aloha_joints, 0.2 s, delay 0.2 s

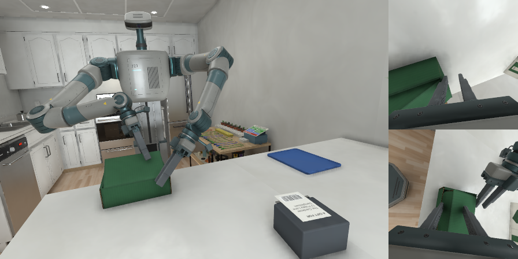R joints 51 35 -71 122 42 -81 -16, 564 -74 1044, 39 26 -88, 92 1 40, 61. L joints 91 11 -139 72 9 17 65, 718 -48 1005, 17 -67 -72, 97 0 22, 34. Torso joints 928. Base. Camera 1368 -119 1325, -93 30 -22, 32 95 -6
[1.587, 0.191, -2.424, 1.254, 0.154, 0.292, 1.140, 0.26, 0.898, 0.618, -1.235, 2.129, 0.726, -1.415, -0.275, 0.47, 0.928, 0.000, 0.000, 0.000]

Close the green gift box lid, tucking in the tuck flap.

[1.587, 0.192, -2.424, 1.253, 0.154, 0.294, 1.140, 0.27, 0.938, 0.588, -1.209, 1.998, 0.986, -1.446, -0.339, 0.45, 0.928, 0.000, 0.000, 0.000]
